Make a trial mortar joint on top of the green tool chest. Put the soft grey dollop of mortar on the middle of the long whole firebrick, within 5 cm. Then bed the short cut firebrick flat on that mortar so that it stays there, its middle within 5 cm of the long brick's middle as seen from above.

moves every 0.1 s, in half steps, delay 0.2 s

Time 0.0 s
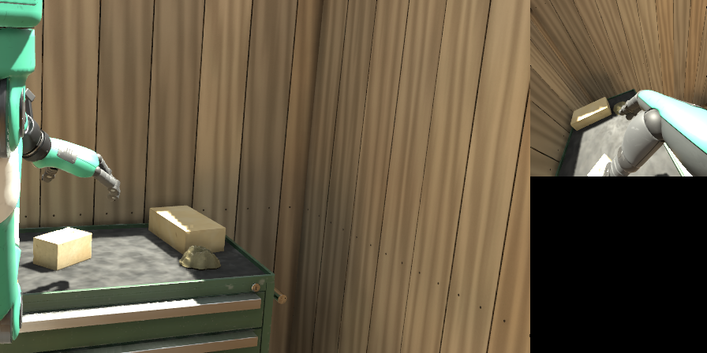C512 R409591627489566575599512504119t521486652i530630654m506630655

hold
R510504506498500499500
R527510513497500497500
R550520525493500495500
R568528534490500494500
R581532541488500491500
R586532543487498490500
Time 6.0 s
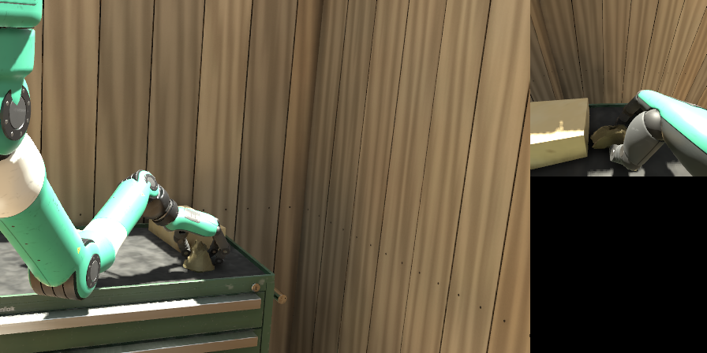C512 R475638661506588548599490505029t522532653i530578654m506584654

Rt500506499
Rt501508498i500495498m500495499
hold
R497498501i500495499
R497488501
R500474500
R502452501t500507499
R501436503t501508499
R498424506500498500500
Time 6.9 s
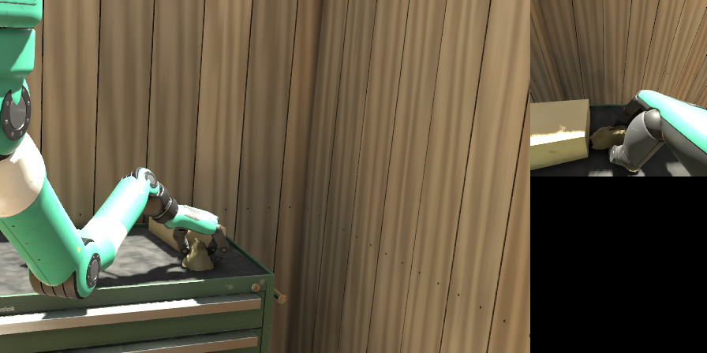C512 R475636661506588548599490505030t521530653i530577655m505583655

R496422511500496500500
R493424523500490500500t501509499m501495499
R486430540498484499500
R480446556498478499500i499495499
R473464573500474500500t501510498
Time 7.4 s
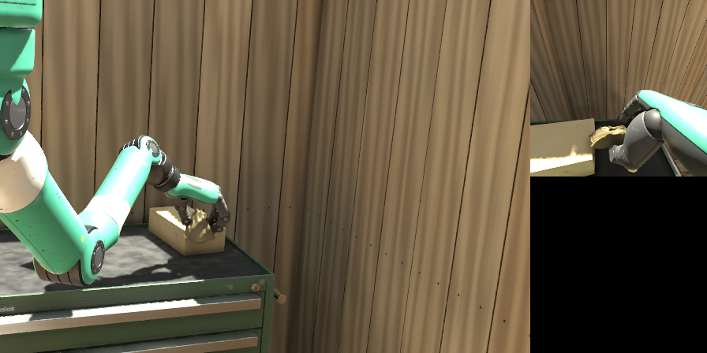C512 R473615665504588548599490511029t521530653i530577655m506583655

R472478581502470501500i500494498m500495498
R468484584502468501500
R468488584502468501500
R469494582502468501500m500495499
R478514566502474501500
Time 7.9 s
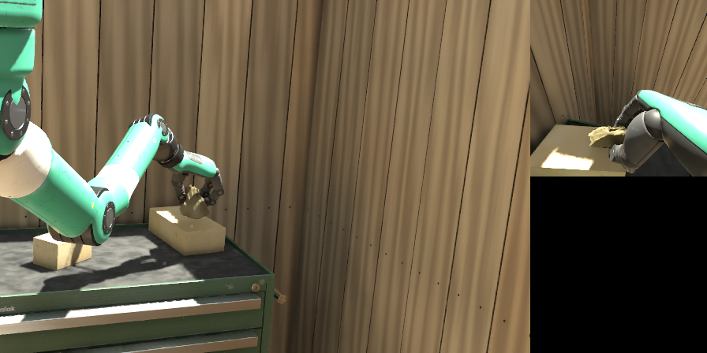C512 R466608684492588547594490534027t521531653i530575654m506582655

R485534548502482501500
R491544527504490501500
R496544511
R499542502
R500530500500500500500
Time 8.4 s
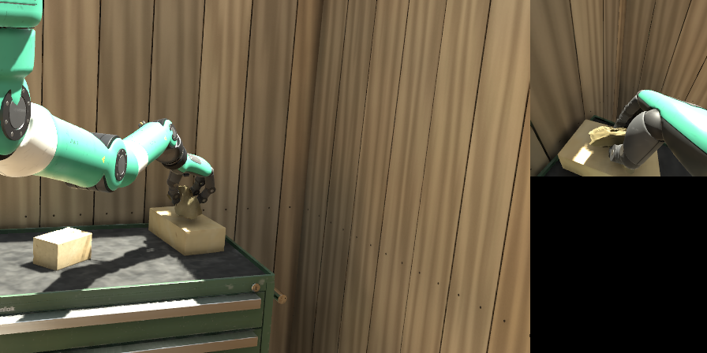C512 R460614700483588544584490553027t522531653i530575654m506581655

R500516500
R500504500
hold
hold
Rt500508499i499497500m500497499
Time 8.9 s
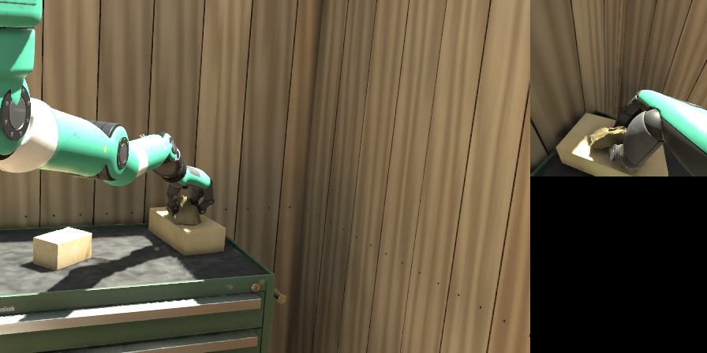C512 R460621701482588545584490553026t522531653i530575654m506581655

R500498500t500494502i500512504m500511502
Rt499472502i500537503m500529502
R500498500t500461500i500548499m500545500
R500498500t500463497
R500494500i500520496m500520497
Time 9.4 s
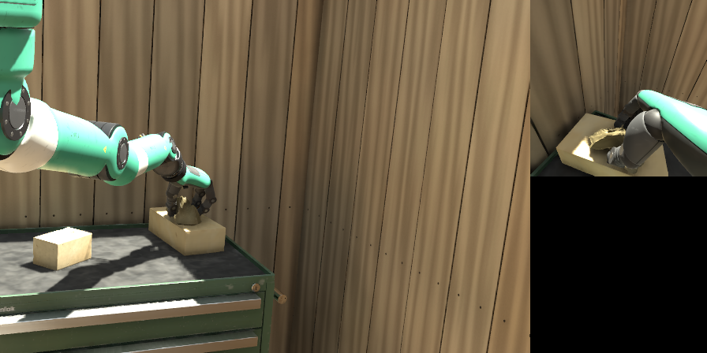C512 R460620701482588545584490553065t521515656i530600658m506600657

R500478500i500508498m500508498
R497458497i500504499
R487436488502504501500
R471432475502512501500
R448454458501524503500
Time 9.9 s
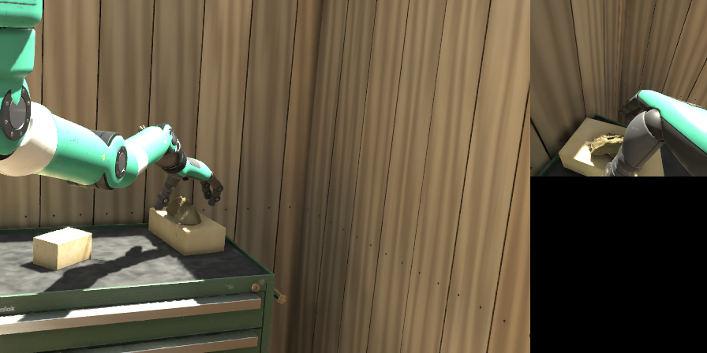C512 R459611700483587545585490552119t521487652i530630654m506630654

R429484441500532504500
R419502433500536504500
R419504433501536503500
R418506435501536503500
R416506434500536504500
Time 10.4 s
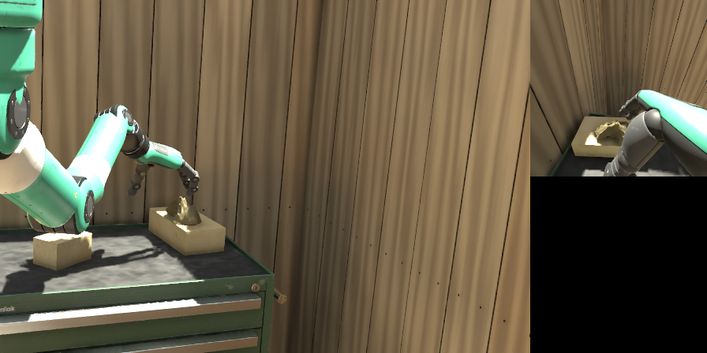C512 R441605684494586551597492525119t521486652i530630654m506630654

R416504434499536504500
R418504435499538504500
R418506437500538504500
R418506435500536504500
R418512435499536504500
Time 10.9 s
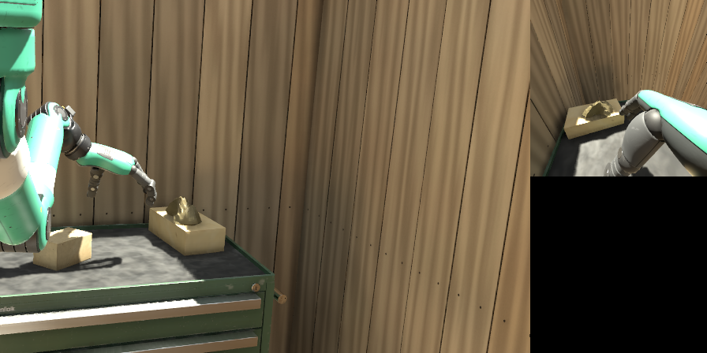C512 R421606668507585553600496494119t521486652i530630654m506630654

R419520438499536504500
R422532441500534504500
R431542446500530504500
R449546460499524502500
R467540474497516501500
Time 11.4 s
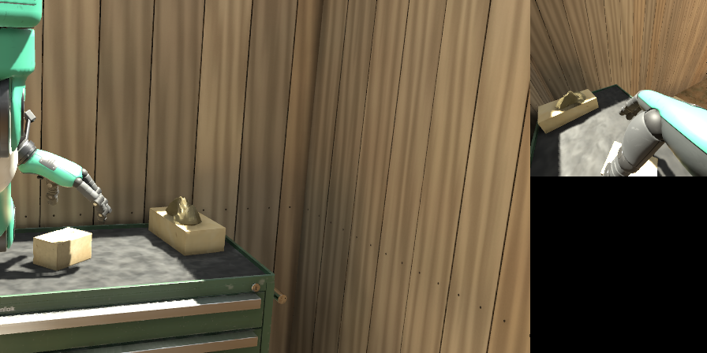C512 R400612650520584551592501462119t521486652i530630654m506630654

R484524487497508501500
hold
hold
hold
R500520500502500501500t500509501i500495501m500494500
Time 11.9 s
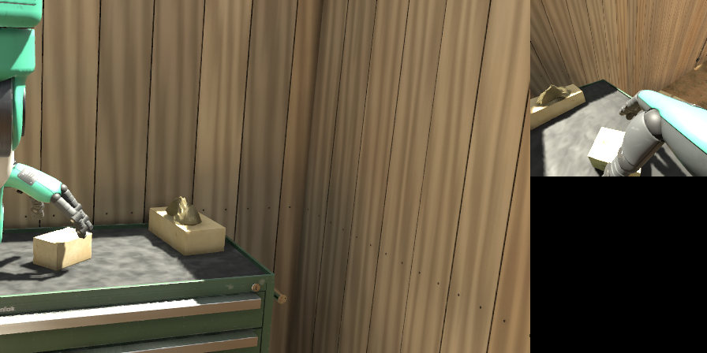C512 R394619645525584548588501453119t521486652i530630654m506630654

R500540500504500500500t500515501i500489501m500489500
R499550502503500497500t500515501i500488501m500488500
R501550503503500497500t500512500i500489500m500488500
R502542505t500512500i500489500m500488500
R502532505t500513500i500490500m500488500
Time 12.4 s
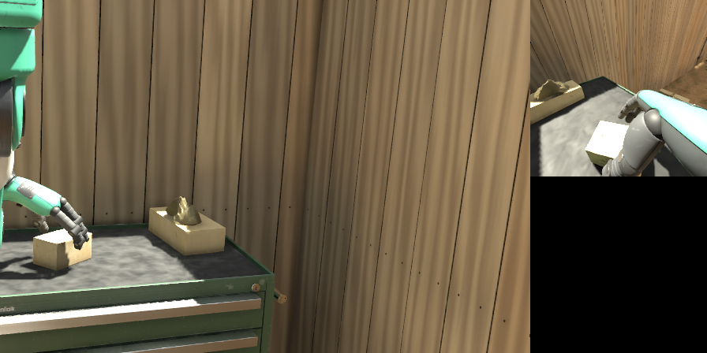C512 R394627646526583550588501452096t521502653i530617655m506619654

R501516503t500513500i500490500m500488500
Rt500510500i500489500m500488500
Rt500497500i500489500m500497500
Rt500507500i500497500
Rt501518498i500493499m500496499
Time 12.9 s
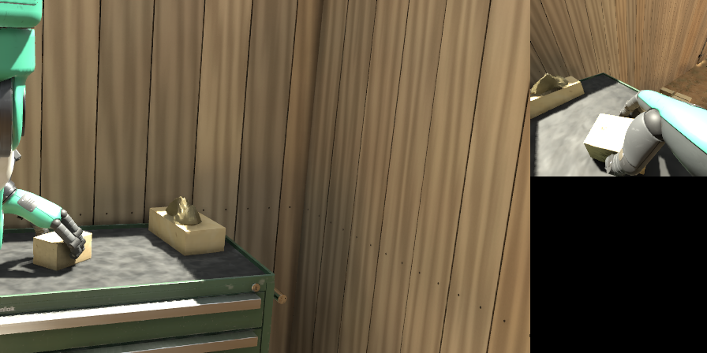C512 R395633646526582550588502453070t521513653i530603655m506604655

Rt502527497i500488499m500493499
hold
Rt501526496i499484498m500489498
R500498500
R500480500
R501458498
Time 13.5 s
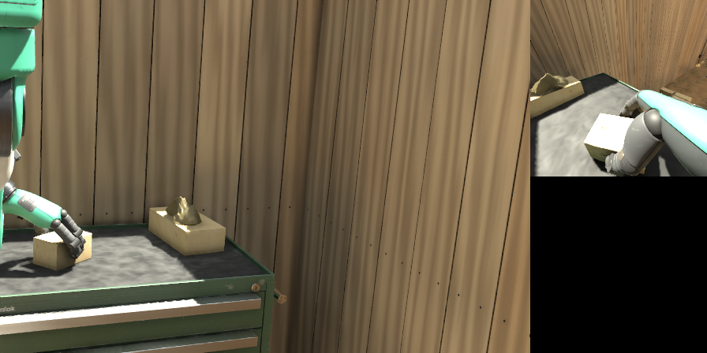C512 R395633646526583550588502453068t521515653i530603655m505604654

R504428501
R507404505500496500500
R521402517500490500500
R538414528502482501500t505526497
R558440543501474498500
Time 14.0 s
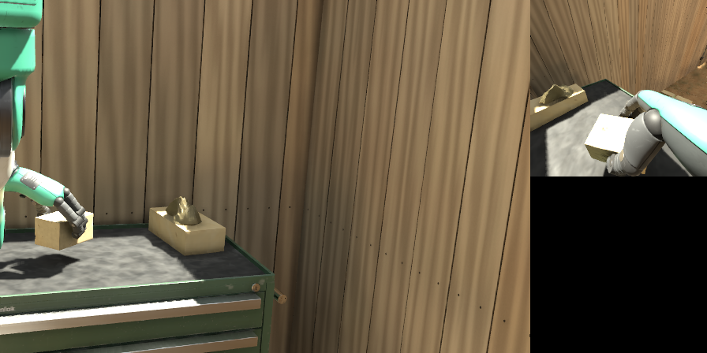C512 R396618647524583551589502455068t519515653i529603654m505604654

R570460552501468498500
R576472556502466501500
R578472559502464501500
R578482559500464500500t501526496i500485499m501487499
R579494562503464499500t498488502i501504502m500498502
